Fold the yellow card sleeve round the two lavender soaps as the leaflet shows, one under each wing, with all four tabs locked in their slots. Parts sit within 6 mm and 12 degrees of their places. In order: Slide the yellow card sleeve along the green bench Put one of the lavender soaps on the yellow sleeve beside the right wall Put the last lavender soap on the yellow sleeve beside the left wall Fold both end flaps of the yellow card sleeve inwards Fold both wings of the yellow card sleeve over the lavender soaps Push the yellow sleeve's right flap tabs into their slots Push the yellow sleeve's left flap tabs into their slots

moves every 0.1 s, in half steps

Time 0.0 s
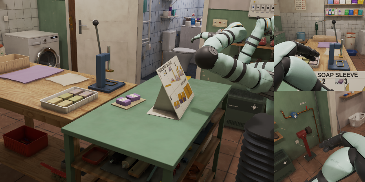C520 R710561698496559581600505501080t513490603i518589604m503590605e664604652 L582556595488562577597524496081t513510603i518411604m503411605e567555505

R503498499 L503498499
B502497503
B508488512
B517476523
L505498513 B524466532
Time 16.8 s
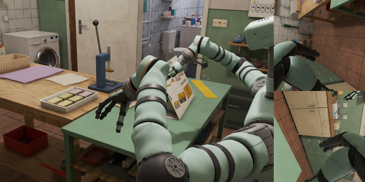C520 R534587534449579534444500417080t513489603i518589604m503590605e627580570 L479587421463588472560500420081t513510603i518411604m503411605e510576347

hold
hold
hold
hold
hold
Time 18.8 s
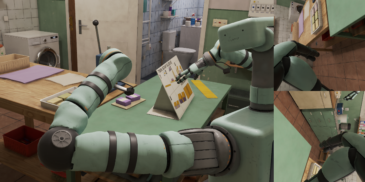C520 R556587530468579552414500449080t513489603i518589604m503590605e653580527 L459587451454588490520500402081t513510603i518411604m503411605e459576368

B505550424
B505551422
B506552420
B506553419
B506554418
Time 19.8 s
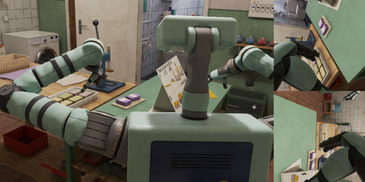C520 R579586508505579561400500509080t513489603i518589604m503590605e656580449 L454587501457588519459500409081t513510603i518411604m503411605e406576434

B505549424
B505548427
B504546431
B504543435
B504540439
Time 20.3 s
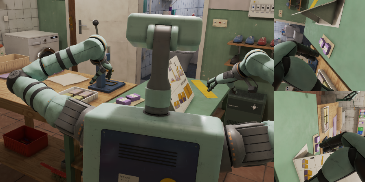C520 R583586496522579558406500535080t513489603i518589604m503590605e642580417 L461587523464588530436500423081t513510603i518411604m503411605e397576472

B503537443
B503533449
B503530455
B502526460
B501522466
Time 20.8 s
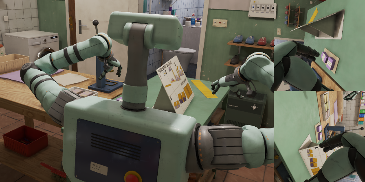C520 R585587487532579553414500551080t513489603i518589604m503590605e628580398 L470587536470588536423500436081t513510603i518411604m503411605e397576498

B501518472
B501514479
B500510485
B500505492
B501503498
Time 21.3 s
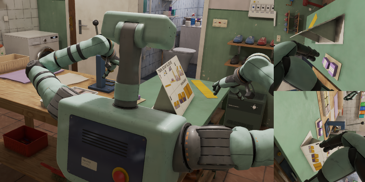C520 R585586484535579551418500557080t513489603i518589604m503590605e621580391 L473587540472588538419500441081t513510603i518411604m503411605e399576508

B501507500
B502515500
B504524500
B505533500
B506540500
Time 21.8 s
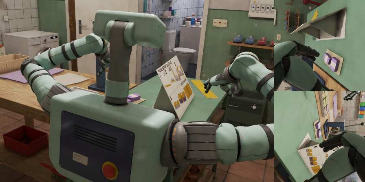C520 R576587492534579551418500557080t513489603i518589604m503590605e613580398 L464587547472588538419500441081t513510603i518411604m503411605e390576515

B508547500
B509553500
B509558500
B510562500
B511565499
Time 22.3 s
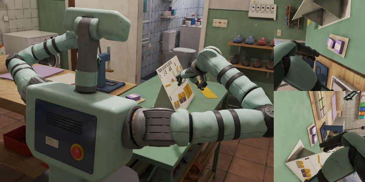C520 R551587512535579551418500557080t513489603i518589604m503590605e589580417 L439586567472588538419500441081t513510603i518411604m503411605e367576534

B511567499
B511567500
B511567500
B510565500
B510562500
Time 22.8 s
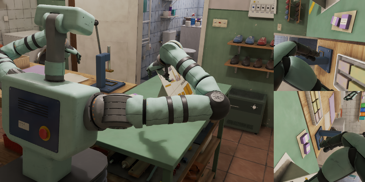C520 R521587536535579550418500557080t513489603i518589604m503590605e560580440 L409587591472588538419500441081t513510603i518411604m503411605e338576558

B509558499
B508554499
B508547500
B507540500
B505533500
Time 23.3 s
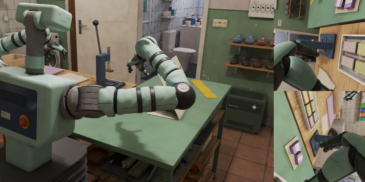C520 R500587553535579550418500557080t513489603i518589604m503590605e537580458 L388587609472588538419500441081t513510603i518411604m503411605e316576576

B504525500
B503517500
B501508500
hold
hold
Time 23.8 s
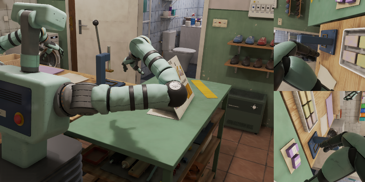C520 R496587556535579550418500557080t513489603i518589604m503590605e531580463 L384587612472588538419500441081t513510603i518411604m503411605e310576581

R502500496 L502498496
R497508501e502508505 L497510501e496496496
R496522503e503520504 L496524503e493498492
R499536502e505530503 L498534504e494510495
R502544501499500502500e507538504 L502544501498500499500e495520497
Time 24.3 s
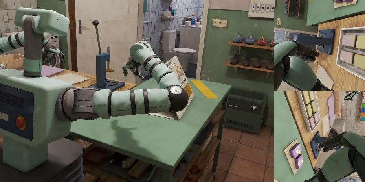C520 R496594557535579550418500557080t513489603i518589604m503590605e532583463 L384594613472588538419499441081t513510603i518411604m503411605e308576580

R503550499e509544504 L501550498497500501500e495528497
R501546498500500500500e507540504 L501544498e496530500
R499540497e508540506 L499540497e499534502
R499536497e507540508 L498536499e501534503
R498540499e507542508 L498540499e501538503
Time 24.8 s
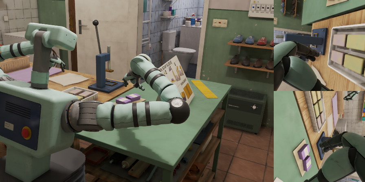C520 R497607557534580550418500557080t513489603i518589604m503590605e534595464 L385607613472589537419499441081t513510603i518411604m503411605e307584579

R498538499e507542508 L498538499e500540504
R499532497e507538508 L499532497e501536503
R500534496e508538506 L497534496e501534503
R500534496e508538506 L497534496e501536503
R499530497e507534508 L499530497e502534501
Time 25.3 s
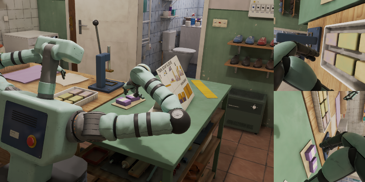C520 R497618557535579550418500557080t513489603i518589604m503590605e536605464 L385618613472589537419499441081t513510603i518411604m503411605e306594579

R497534496e507540508 L497534496e501538498
R497530496e506542510 L497530496e501540498
R498518495e506536510 L496518496503500499500e503536499
R496502494503500499500e503520508 L496502494
R496494494 L496494494
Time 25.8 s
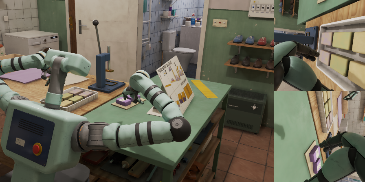C520 R496623556535579551418500557080t513489603i518589604m503590605e537614465 L384623612472588538419500441081t513510603i518411604m503411605e306602577

hold
hold
L500502500
Rt500502501i500499500 Lm500501500
R499504529500502500500t500506501i500495501m500495500 L515502505500498500500t500495501i500505501m500505500
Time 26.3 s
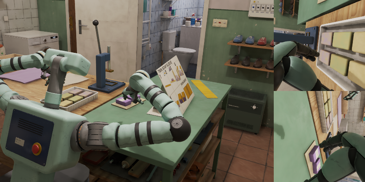C520 R496623557535579551418500557080t513491604i518588604m503589605e537614465 L385623612472588538419500441081t513510603i518411604m503411605e306602577

R494508571501506498500i500494501 L540504513500492500500
R492516603501508498500m500495500 L559508525500490500500t500495501i500505501m500505500
R492518612503508499500t499503501i500497501m500499500 L565508526502490501500t500495501m500501500
R491514605504510497500t499501500i500499500m500498500 L563502518504490502500t500489501i500506501m500502500
R489512599504510496500 L560500514504490502500t500497500i500501500m500501500
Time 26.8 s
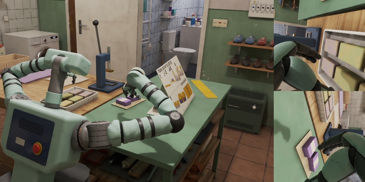C520 R495628585540578548423501563073t512497605i518582606m503584605e537621495 L401625618468588535425499433068t513499605i518420606m503417605e327610599

R488514601506508496500 L561502517502492501500t500495500i500504500m500503500
R490516606505508498500 L562506519503492499500t500506499i500497499m500501500
R493516608505510498500 L563506522503490499500
R492516606504510496500 L561506521502490501500m500499500
R491514605504508496500 L560506518503490499500i500499500
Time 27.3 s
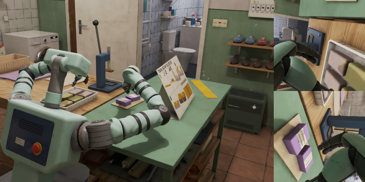C520 R493633615546577545428501570073t512496604i518582605m503583605e526626520 L418627624463587533432499426073t513504604i518417605m504418605e347609607

R491514605505508498500 L560504518503490499500
R491514605505510498500 L562504519503492499500
R492514606506510496500 L561504521501492498500e576520509
R494512575 L542504514500494500500
R497504530 L518502504
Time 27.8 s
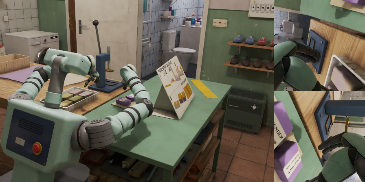C520 R491637640549575544433501574073t512496604i518582605m503583605e508626538 L433629629460586530438499421074t513504604i518417605m504417605e365610609

hold
R500494496503502499500 L498496495501500498500
hold
hold
hold
